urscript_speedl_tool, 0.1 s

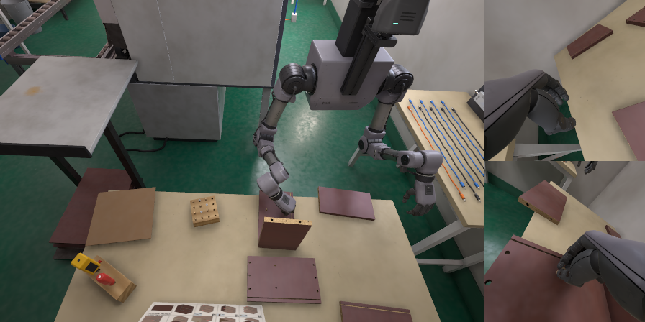R 236 1050 524, 0 100 0, 95 0 -33, 0, tips 15 40 124, 21 54 125, 5 53 125, -12 43 56, -28 40 51. L 751 932 488, -1 100 0, -5 -1 100, 36, tips 15 -21 125, 23 -72 125, 5 -72 125, -13 -73 121, -34 -73 109. Base. Camera 1855, 3 79 61, 100 -3 0

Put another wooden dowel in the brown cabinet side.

speedl(in_tool([0.000, 0.001, 0.019, 0.00, 0.00, 0.00]), a=5) # right
rq_move(255) # right
set_thumb([0.000, 0.000, 0.000]) # right
set_index([0.000, 0.000, 0.000]) # right
set_middle([0.000, 0.000, 0.000]) # right
set_ring([0.000, 0.000, 0.000]) # right
set_little([0.000, 0.000, 0.000]) # right
speedl(in_tool([0.000, 0.000, 0.000, 0.00, 0.00, 0.00]), a=5) # left
rq_move(159) # left
set_thumb([0.000, 0.000, 0.000]) # left
set_index([0.000, 0.000, 0.000]) # left
set_middle([0.000, 0.000, 0.000]) # left
set_ring([0.000, 0.000, 0.000]) # left
set_little([0.000, 0.000, 0.000]) # left
set_base([0.000, 0.000, 0.00])
